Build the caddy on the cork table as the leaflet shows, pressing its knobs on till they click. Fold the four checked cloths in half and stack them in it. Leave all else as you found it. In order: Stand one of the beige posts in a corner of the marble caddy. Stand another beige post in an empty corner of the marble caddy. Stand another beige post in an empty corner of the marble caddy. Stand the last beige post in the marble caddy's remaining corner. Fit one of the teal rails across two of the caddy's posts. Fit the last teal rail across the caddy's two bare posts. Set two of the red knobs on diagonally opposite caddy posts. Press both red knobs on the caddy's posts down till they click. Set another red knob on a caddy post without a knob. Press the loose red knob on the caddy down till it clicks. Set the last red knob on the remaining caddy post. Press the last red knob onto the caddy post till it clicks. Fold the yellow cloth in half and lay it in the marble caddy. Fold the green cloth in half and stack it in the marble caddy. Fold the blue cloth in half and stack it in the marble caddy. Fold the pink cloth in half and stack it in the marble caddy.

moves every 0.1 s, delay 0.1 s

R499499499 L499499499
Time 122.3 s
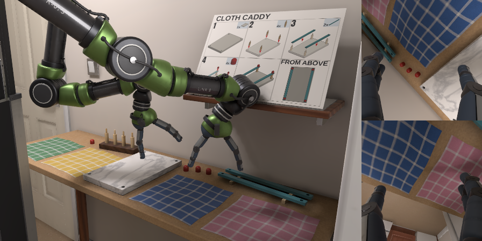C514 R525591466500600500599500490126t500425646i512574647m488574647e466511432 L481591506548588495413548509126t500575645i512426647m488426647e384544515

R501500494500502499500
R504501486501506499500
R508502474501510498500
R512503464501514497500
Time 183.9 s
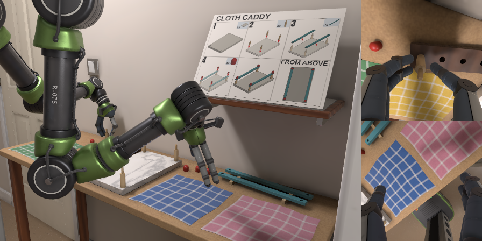C514 R513584447525594524527517405126t500425646i512574647m488574647e428574412 L411610608500600500590500456026t500522646i512479647m488479647e370555533

Lt500495500i500505500m500505500
Lt500495500i500505500m500505500
Lt500495500i500505500m500505500
Lt500495500i500506500m500505500
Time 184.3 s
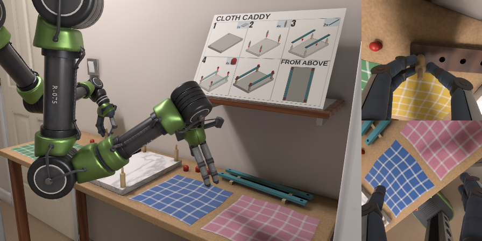C514 R513584447525594524527517405126t500425646i512574647m488574647e428574412 L411610608500600500590500456015t500516646i512485647m488484647e370555533

Lt500495500i500506500m500506500
Lt500500499i500506500m500501500
Lt500494497i500504498m500505498
Lt500484492i500511494m500512494
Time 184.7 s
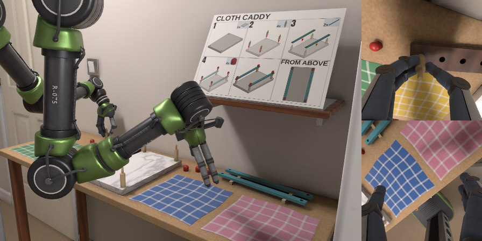C514 R513584447525594524527517405126t500425646i512574647m488574647e428574412 L411610608500600500590500456010t500515646i512489648m488487648e370555533

Lt500476488i500516492m500518492
Lt500482491i500512494m500514493
Lt500484492m500515493
Lt500484492m500516493
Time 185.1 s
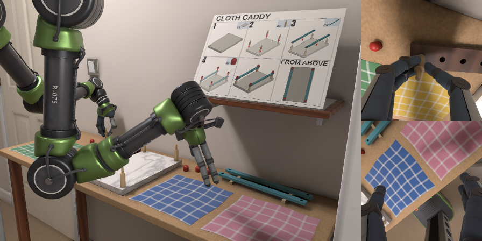C514 R513584447525594524527517405126t500425646i512574647m488574647e428574412 L411610608500600500590500456006t500511644i512490646m488487647e370555533

Li500512495
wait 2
L500492499
L500486499
L500478499
L500475497
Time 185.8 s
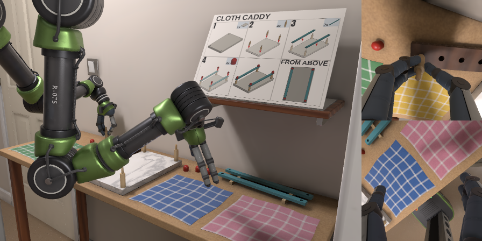C514 R513584447525594524527517405126t500425646i512574647m488574647e428574412 L411607608500600500590500456006t500511644i512490646m488487646e370555533

L500475490
L500479480
L501486467500500501500
L502493456500499501500
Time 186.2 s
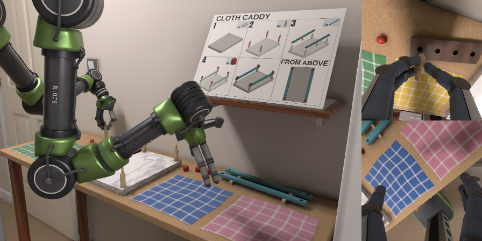C514 R513584447525594524527517405126t500425646i512574647m488574647e428574412 L411600604500600501590500456006t500511644i512490646m488487646e370556531

L502497447t500482491i500514493m500519491
L502499441500499501500t500479490i500516493m500521491
L502500438499499501500t500478489i500517492m500522490
L502500437499499501500m500522489
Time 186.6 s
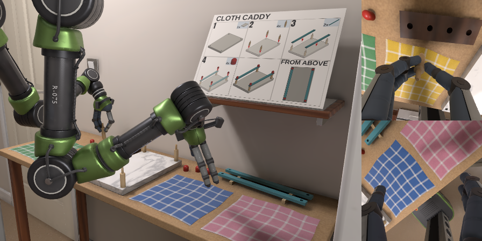C514 R513584447525594524527517405126t500425646i512574647m488574647e428574412 L412599587499600501590501457005t500511644i512491646m488487646e368564518

L503500437499499501500
L502500437500499501500
L502500437500499501500
L502500437499498501500
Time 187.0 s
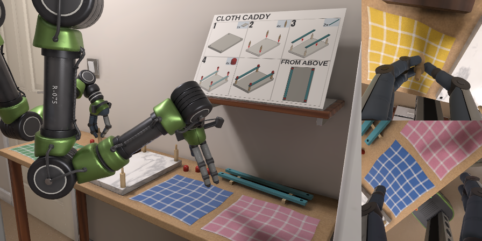C514 R513584447525594524527517405126t500425646i512574647m488574647e428574412 L413599566498600501591503458005t500511644i512491646m488487646e364571502

L502500437499498501500
L502501437
L502501437500499501500
L502500439
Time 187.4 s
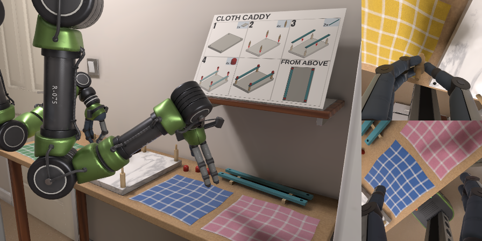C514 R514584447525594524527517405126t500425646i512574647m488574647e428574412 L414599545496600501591504459005t500511644i512491646m488487646e358574486

L502500443499499501500
L501500449499499501500
L501500455
L500500462
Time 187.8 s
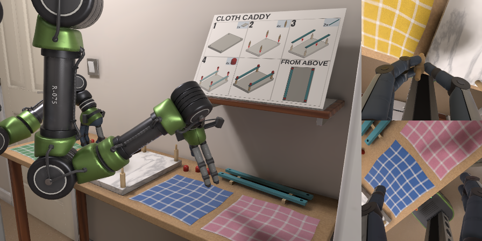C514 R514584447525594524527517405126t500425646i512574647m488574647e428574412 L415599527495600501592505460005t500511644i512491646m488487646e350575474

L501503470
L500507477
L500507486500499500500
hold
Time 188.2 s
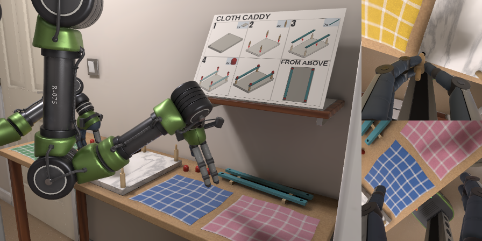C514 R514584447525594524527517405126t500425646i512574647m488574647e428574412 L415601517495600501592505461005t500511644i512491646m488487646e344574469

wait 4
Lt500479489m500523488
hold
hold
L500503499500500501500
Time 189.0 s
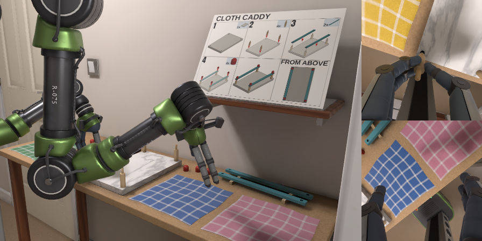C514 R514584447525594524527517405126t500425646i512574647m488574647e428574412 L415601516495600501592505461005t500511644i512491646m488487646e342574468

L500507498500500502500
L500510498
L500510498
L500509499
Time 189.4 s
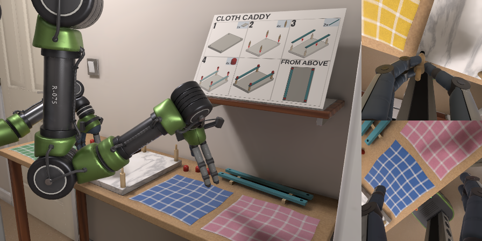C514 R514584447525594524527517405126t500425646i512574647m488574647e428574412 L415603516493600500592507461005t500511644i512491646m488487646e342574468

L500507499
L500506500
L499505500
L499506500
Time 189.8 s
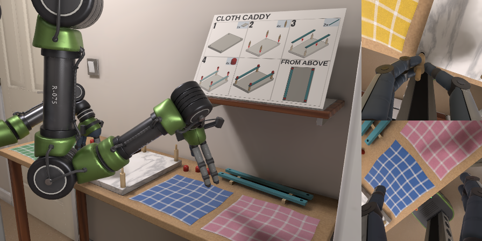C514 R514584447525594524527517405126t500425646i512574647m488574647e428574412 L415606516493600500592507461005t500511644i512491646m488487646e342574467

L499507499
L500507499
L499507499
L499507499
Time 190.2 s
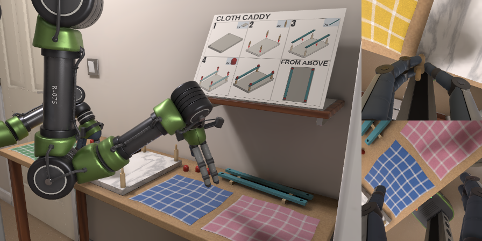C514 R514584447525594524527517405126t500425646i512574647m488574647e428574412 L415608516493600500592507461005t500511644i512491646m488487646e341574467

L499507499
L499507500
L499506500
hold
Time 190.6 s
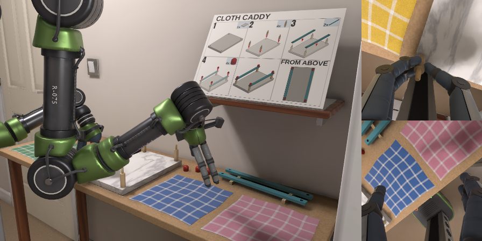C514 R514584447525594524527517405126t500425646i512574647m488574647e428574412 L415610516493600501592507461005t500511644i512491645m488487646e341573466

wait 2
Lt500484493i500512495m500518492
Lt500495498i500504499m500507498
Lt500501500i500499500m500499500
Lt500502500i500498500m500498500
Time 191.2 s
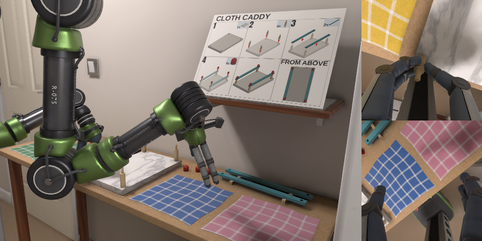C514 R513584447525594524527517405126t500425646i512574647m488574647e428574412 L415611516493600501592507461006t500512644i512491646m488486646e341573466

Lt500503500i500496500m500497500
Lt500503500i500496500m500497500
L500500499t500510501i500488501m500492500
Li500489501
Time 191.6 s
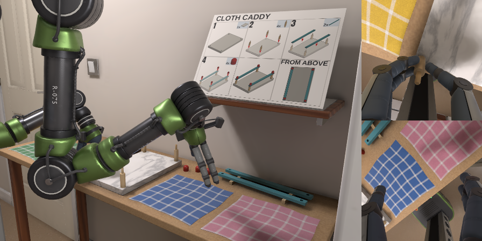C514 R514584447525594524527517405126t500425646i512574647m488574647e428574412 L415612516493600500592507461014t500515644i512487646m488483647e340573466

Lm500495500
Lm500499500
Li500499500
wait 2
R503503502501503501500t500508500i500492500m500492500 L499493499
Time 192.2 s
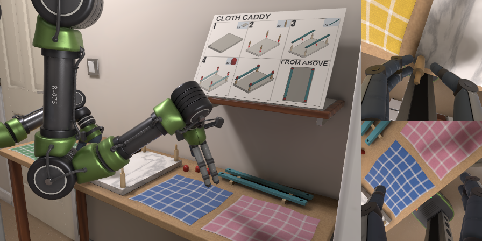C514 R514584447525594524527517405126t500425646i512574647m488574647e428574412 L415612516493600500592507461030t500524645i512477647m488477647e340573466

R507506505502506501500t500512500i500488500m500488500 L498485499
R511509508503509502500t500511500i500489500m500489500 L498477500
R514510510504512502500t500510499i500490499m500490499 L498473501
R517512513504514502500t500511500i500489500m500489500 L498468502
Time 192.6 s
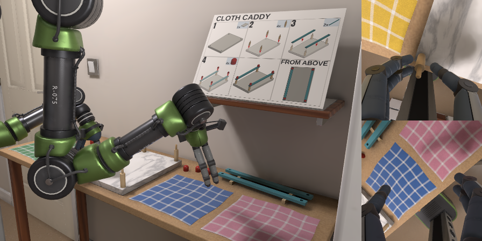C514 R515586448525594524521519404110t500436646i512563647m488563647e428574411 L415608516493600501592507461030t500524645i512477647m488477647e341573467

R518514514505515502500t500511500i500489500m500489500 L498465504500499499500
R520516515505517503500t500512500i500488500m500488500 L497468511499496495500
R521517516506517503500t500511500i500489500m500489500 L495474518497492491500
R521517517506518503500t500511500i500489500m500489500 L494480525495489488500
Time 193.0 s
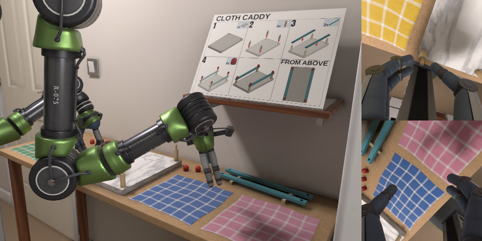C514 R522591453525594524504524403085t500448646i512550647m488550647e429574411 L415597517495600500593505462030t500524645i512477647m488477647e344574469

R521517517506518503500t500511500i500488500m500488500 L494483529494487486500
R521517517506518503500t500512500i500488500m500488500 L494484531494486485500
R522517516506518503500t500512500i500488500m500488500 L494484531495486484500
R522517516506518502500t500512500i500488500m500488500 L494484532495486484500
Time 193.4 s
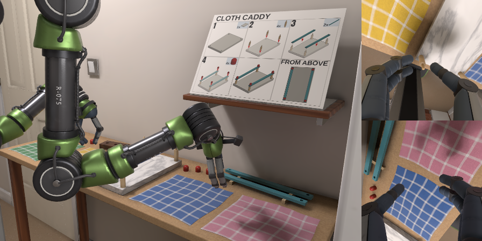C514 R529597459526593525483530406058t500462646i512537647m488537647e431574410 L413591526510599494596489476030t500524645i512477647m488477647e347574469

R522517516505518502500t500504499i500497499m500497499 L494485532494486485500
R521516517505518503500t500513497i500490498m500490498 L494485534491486487500
R522516518505518503500t500503499i500498499m500498499 L495486535488486490500
R525517522505517503500t500512497i500490498m500490498 L495485537487487491500
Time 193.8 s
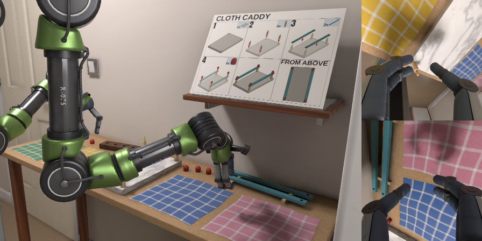C514 R537603464528593525463534414038t500472645i512527646m488527646e434574410 L412586537529595490595471493030t500524645i512477647m488477647e350575472

R527517526503515502500t500498501i500500501m500500501 L496486538486487492500
R528516529501512501500t500505500i500496500m500496500 L496486538485487492500
R527514529500509501500t500495502i500503501m500503501 L496486537484487493500
R525512527500507500500 L495485536485487493500
